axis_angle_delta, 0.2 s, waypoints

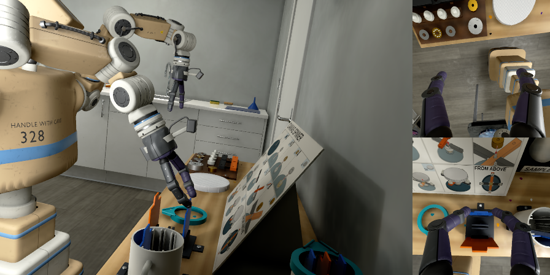R 577 -195 933, 58 4 -81, 7 -100 0, 39, tips 0 -28 146, 0 28 147. L 370 361 1053, 0 0 -100, 0 -100 0, 126, tips 0 75 146, 0 -74 147. Base. Camera 713 -835 1175, -17 97 -18, 97 20 13

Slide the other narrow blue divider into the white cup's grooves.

right position: 0.0 0.0 -0.8; rotation: -0.19 -0.91 0.37 0.9; gripper: 3.9; thumb: 0.0 -0.1 0.0; index: 0.0 0.0 0.0
left position: 0.0 0.0 0.0; rotation: 0.22 -0.97 -0.07 0.1
base: 0.0 0.1 0.0
